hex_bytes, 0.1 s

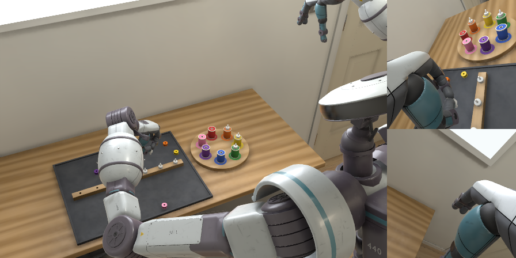R 439 742 1453, 0 100 0, -36 0 93, 119, tips 21 -14 152, 30 130 154, 6 130 155. L -161 1159 1252, 1 100 1, -50 1 -86, 0, tips 24 -48 132, 28 -68 135, 9 -56 79. Camera 1272, 0 64 77, 100 -1 0

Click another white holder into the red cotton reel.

8018008008008008000008008008008008008008008008008646F17EE811815813FFF800800800800800800800800800
